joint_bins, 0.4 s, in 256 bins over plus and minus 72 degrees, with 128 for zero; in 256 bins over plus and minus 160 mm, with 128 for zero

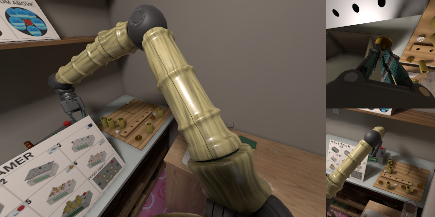R joints 131 8 38 84 -21 -85 28, 710 -1 163, -47 -4 -88, 15 -99 -4, 11. Torso joints 535. Base. Camera 121 -54 572, 66 -50 -56, -60 -80 0

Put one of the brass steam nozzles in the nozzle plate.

121 114 131 112 144 117 141 0 128 128 128 128
